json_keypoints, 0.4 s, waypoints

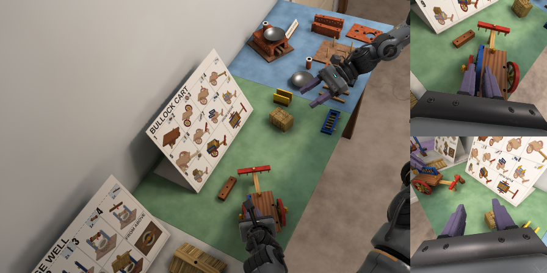R 431 -248 182, 58 70 -42, 80 -58 14, 54. L 418 194 111, 46 -61 -65, -80 -60 0, 18. Base. Camera 141 681 1234, 39 -48 -79, -85 -51 -12
{"right": {"points": [361.5, -331.4, 232.4, 401.9, -226.3, 177.0, 460.8, -269.1, 187.5]}, "left": {"points": [362.3, 266.8, 188.4, 402.9, 182.5, 110.9, 433.2, 205.5, 111.1]}, "base": [0.0, 0.0, 0.000]}

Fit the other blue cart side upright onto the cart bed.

{"right": {"points": [373.0, -320.2, 256.2, 400.2, -215.8, 192.0, 460.9, -257.3, 192.5]}, "left": {"points": [352.5, 273.4, 212.6, 393.5, 188.6, 135.9, 423.8, 211.5, 136.0]}, "base": [0.1, 0.0, 0.000]}
